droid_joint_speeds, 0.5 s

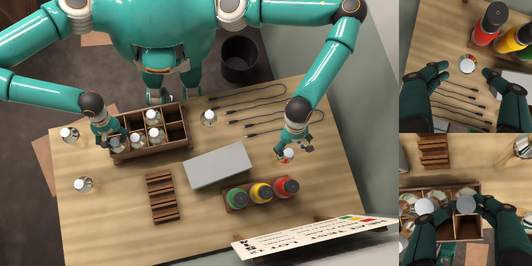R joints 108 74 -95 135 -103 67 -12, 404 -169 166, 29 5 -96, 18 -98 0, 26, tips 0 -22 146, 12 21 147, -12 20 146. L joints 93 103 -84 118 -98 69 -24, 446 438 199, 30 17 -94, 44 -90 -2, 61, tips 0 40 146, 12 -39 146, -12 -39 147. Torso joints 462. Base. Camera 613 122 1238, -21 1 -98, 2 100 0

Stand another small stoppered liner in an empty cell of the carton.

[0.02, 0.02, 0.02, 0.01, 0.04, 0.01, -0.02, 0.77, 0.000, -0.030, 0.008, 0.000, 0.028, 0.008, 0.000, 0.022, 0.005, -0.10, -0.07, -0.04, -0.02, -0.10, -0.11, 0.06, 0.62, 0.000, -0.015, 0.000, 0.000, 0.015, 0.000, 0.000, 0.015, 0.000, 0.000, 0.000, 0.000, 0.000]
